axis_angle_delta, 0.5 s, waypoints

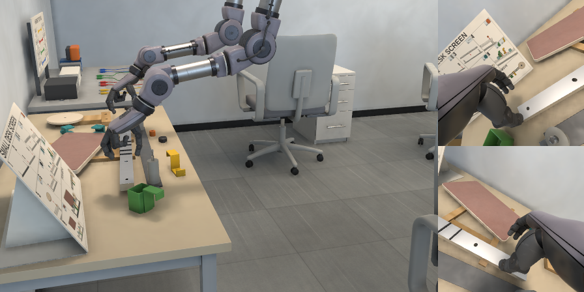R 512 -209 870, 0 16 -99, 100 -4 0, 56, tips 15 11 124, 24 82 125, 5 82 125, -11 40 66, -27 38 59. L 533 263 869, 0 0 -100, -100 4 0, 56, tips 15 -11 124, 24 -82 125, 5 -82 125, -11 -40 66, -27 -38 60. Base. Camera 563 1538 1336, -22 -91 -34, -97 24 -1

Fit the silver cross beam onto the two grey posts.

right position: 0.0 -0.1 -8.4; rotation: -0.37 -0.65 -0.66 0.8; gripper: 5.6; thumb: 0.0 0.0 0.0; index: 0.0 0.0 0.0; middle: 0.0 0.0 0.0; ring: 0.0 0.0 0.0; little: 0.0 0.0 0.0
left position: -0.1 0.0 -8.4; rotation: 0.25 -0.80 0.55 0.3; gripper: 5.6; thumb: 0.0 0.0 0.0; index: 0.0 0.0 0.0; middle: 0.0 0.0 0.0; ring: 0.0 0.0 0.0; little: 0.0 0.0 -0.1
base: 0.0 0.0 0.0
